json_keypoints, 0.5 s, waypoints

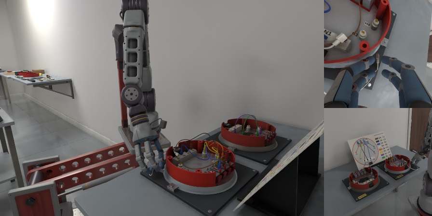R 217 -445 37, 11 -52 -85, -68 -66 32, 13, tips 19 -14 146, 18 15 147, -18 16 147, -18 -14 147. Base. Camera 23 -1037 414, 34 90 -27, 93 -36 -2
{"arm": {"points": [203.5, -382.9, 138.2, 228.3, -434.1, 31.2, 205.6, -456.3, 41.8], "thumb": [18.6, -14.5, 146.4], "index": [18.4, 15.0, 146.8], "middle": [-18.4, 16.2, 146.9], "ring": [-18.4, -14.3, 146.6]}, "base": [0.0, 0.0, 0.000]}

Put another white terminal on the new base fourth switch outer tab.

{"arm": {"points": [204.9, -389.9, 128.9, 229.6, -441.3, 22.0, 207.0, -463.4, 32.5], "thumb": [18.6, -14.8, 146.2], "index": [18.4, 14.9, 146.9], "middle": [-18.4, 15.9, 146.8], "ring": [-18.4, -14.2, 146.6]}}
